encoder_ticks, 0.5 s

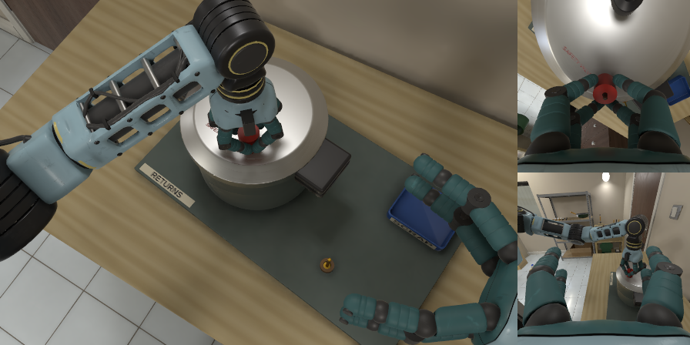R joints 33 19 -1 101 -74 89 -134, 475 -90 436, -1 100 -7, 100 1 -4, 112, tips 19 -66 131, 19 66 131, -19 66 131, -19 -66 131. L joints 65 13 -46 60 48 -106 164, 592 139 212, 0 0 -100, 67 -74 0, 18, tips 19 19 130, 19 -15 131, -19 -4 130, -19 9 130. Torso joints 794. Base. Camera 344 -61 807, 32 24 -92, 52 -86 -5
2429,2263,2037,3202,1205,3056,528,112,19,-66,131,19,66,131,-19,66,131,-19,-66,131,2789,2192,1525,2731,2599,838,3912,18,19,19,130,19,-15,131,-19,-4,130,-19,9,130,794,0,0,2048

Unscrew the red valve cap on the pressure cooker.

2429,2263,2037,3202,1204,3056,528,112,19,-66,131,19,66,131,-19,66,131,-19,-66,131,2790,2192,1525,2730,2599,838,3911,14,19,18,131,19,-14,131,-19,-5,131,-19,8,131,794,0,0,2048
